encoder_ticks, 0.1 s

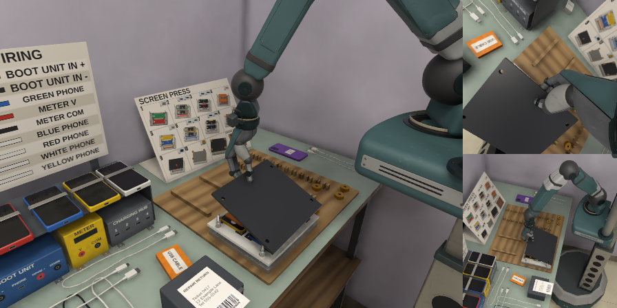R joints -40 35 118 27 31, 349 278 149, -59 -8 -80, 79 11 -60, 2, tips 15 52 120, 24 70 125, 6 68 125. Torso joints 742. Base. Camera -131 735 563, 69 -56 -46, -63 -78 1
1598,2446,3388,2357,2405,2,15,52,120,24,70,125,6,68,125,742,0,0,2048

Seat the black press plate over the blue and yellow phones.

1593,2443,3394,2343,2415,0,20,66,113,22,55,121,6,53,117,742,0,0,2048
